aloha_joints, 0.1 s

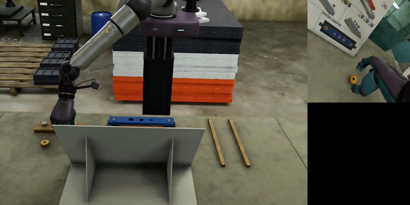R joints 17 88 -43 56 -75 -42 91, 645 -350 53, 0 0 -100, 99 -10 0, 48, tips 15 15 124, 24 78 125, 7 78 125, -10 40 67, -22 39 59. Torso joints 862. Base. Camera 1648 -75 771, -87 3 -49, 1 100 4
[0.304, 1.542, -0.749, 0.973, -1.303, -0.734, 1.588, 0.50, 0.015, 0.015, 0.124, 0.024, 0.078, 0.125, 0.007, 0.078, 0.125, -0.010, 0.040, 0.067, -0.022, 0.039, 0.059, 0.862, 0.000, 0.000, 0.000]

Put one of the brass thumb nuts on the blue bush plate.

[0.305, 1.546, -0.744, 0.972, -1.292, -0.727, 1.576, 0.50, 0.015, 0.015, 0.124, 0.024, 0.078, 0.125, 0.007, 0.079, 0.125, -0.010, 0.040, 0.067, -0.021, 0.039, 0.059, 0.862, 0.000, 0.000, 0.000]
